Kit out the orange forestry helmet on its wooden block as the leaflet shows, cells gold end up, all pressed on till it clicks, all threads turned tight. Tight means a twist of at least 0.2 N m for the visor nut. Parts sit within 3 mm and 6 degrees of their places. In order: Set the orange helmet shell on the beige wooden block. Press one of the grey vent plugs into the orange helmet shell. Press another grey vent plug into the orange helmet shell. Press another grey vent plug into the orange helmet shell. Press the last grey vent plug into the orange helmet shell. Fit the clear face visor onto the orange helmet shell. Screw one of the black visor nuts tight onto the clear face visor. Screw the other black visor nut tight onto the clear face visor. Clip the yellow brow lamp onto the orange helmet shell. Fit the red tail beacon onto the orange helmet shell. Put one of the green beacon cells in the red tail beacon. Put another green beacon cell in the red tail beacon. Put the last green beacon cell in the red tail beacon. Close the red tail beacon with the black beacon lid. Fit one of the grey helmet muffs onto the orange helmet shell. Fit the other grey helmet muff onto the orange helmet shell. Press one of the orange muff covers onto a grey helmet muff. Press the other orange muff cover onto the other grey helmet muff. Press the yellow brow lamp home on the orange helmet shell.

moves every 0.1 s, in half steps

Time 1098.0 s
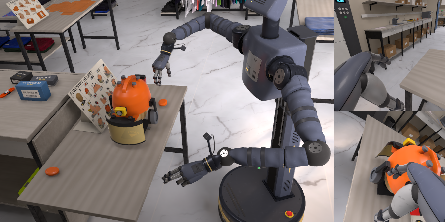C536 R476727639501600500440500420088t515495625i524598626m506599625r490540566l479539559e547676714 L485744473437573526571540558088t515504625i524402626m507401625r490460566l479461559e609706453

hold
hold
hold
hold
R498520516503508505500t500504500i500496500m500495500
R495544532510520510500
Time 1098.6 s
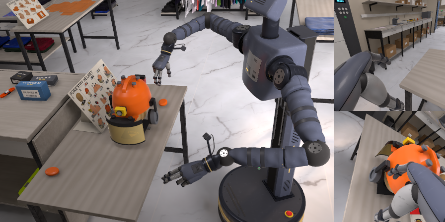C536 R476728640499600501438500422086t515496625i524597626m506598625r490540566l479539559e548677714 L485745473437574526571540558088t515504625i524402626m507401625r490460566l479461559e609706453

R492564545516534515500t500504500i500496500m500495500
R490574551522544520500t500503500i500496500m500496500
R491574549528550522500t500503500i500499500m500498500
R489570542533552523500t500517500i499492500m500491499r500500498l500501499
R484568539534552522500t500502500i500499500m500498500r499500500l500501500
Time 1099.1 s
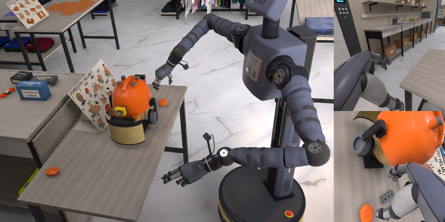C536 R473747654487596526412501453070t515505625i524591626m506590625r490540565l479539559e549680715 L485745473437574526571540558088t515504625i524402626m507401625r490460566l479461559e609706453

R483568538535552520500t500497500m500501500r500500501l500500501
R482570539536552519500
R481574543538552517500e427552441
R484584546537554514500
R487592546535552510500
